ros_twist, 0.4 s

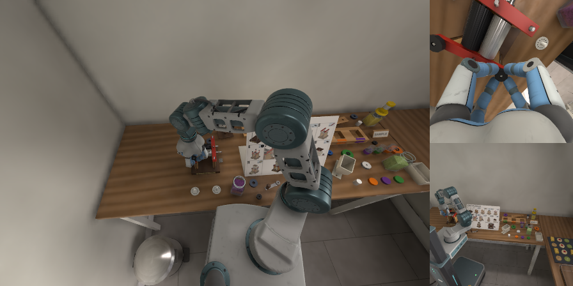R 333 329 158, 1 0 -100, -100 1 -1, 20, tips 0 -20 156, 20 0 156, 0 19 156, -19 0 156. Base. Head 10 55. Camera 11 176 766, 56 10 -82, 17 -98 0

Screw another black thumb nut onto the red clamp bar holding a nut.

twist: {linear: {x: 0.000, y: 0.000, z: 0.000}, angular: {x: 0.01, y: 0.01, z: -1.97}}
gripper: {position: 0.005}
thumb: {thumb_x: 0.000, thumb_y: 0.000, thumb_z: 0.000}
index: {index_x: 0.000, index_y: 0.000, index_z: 0.000}
middle: {middle_x: 0.000, middle_y: 0.000, middle_z: 0.000}
ring: {ring_x: 0.000, ring_y: 0.000, ring_z: 0.000}
cmd_vel: {linear: {x: 0.000, y: 0.000}, angular: {z: 0.000}}
head: {pan: 0.00, tilt: 0.00}
